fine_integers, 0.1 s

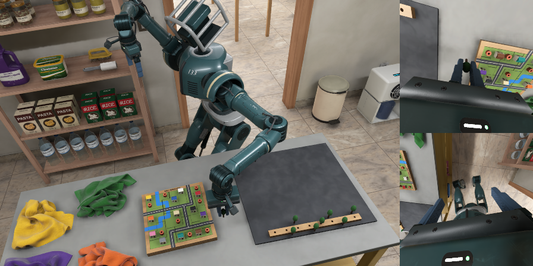R 350 -42 405, 0 0 -100, 0 -100 0, 110. L 336 619 114, 0 1 -100, 93 -37 -1, 17. Base. Camera 654 1128 1090, -33 -65 -69, -86 51 -8
34960,-4173,40534,-31411,1,-6,11000,33580,61899,11376,-25914,-17609,-8,1658,0,0,0

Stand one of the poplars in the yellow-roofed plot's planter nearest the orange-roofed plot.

34968,-4183,40532,-31405,2,-2,11000,37027,57934,11371,-25943,-17618,-5,17,12,-9,1
